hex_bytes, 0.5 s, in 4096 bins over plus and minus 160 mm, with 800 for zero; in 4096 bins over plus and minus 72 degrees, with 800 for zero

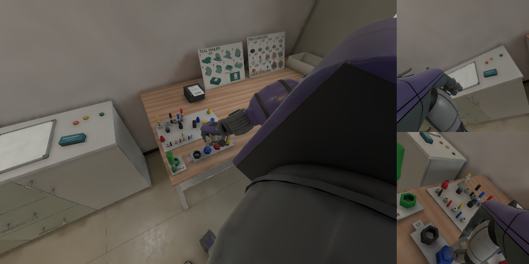R 45 497 358, 0 100 0, -72 -1 69, 8, tips 15 30 124, 15 61 126, 7 45 62, -10 43 55. L -468 131 17, 0 100 0, 71 0 -71, 96, tips 15 12 123, 21 -106 124, 4 -106 125, -13 -107 122. Base. Head -45 50. Camera 577, 0 77 64, 100 0 0

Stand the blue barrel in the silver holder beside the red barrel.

7F88087EB8008007E8DD47EF7208327DE8DB839800800800800800800800800800800800800000800800800800800800800800800800800800800800800800800
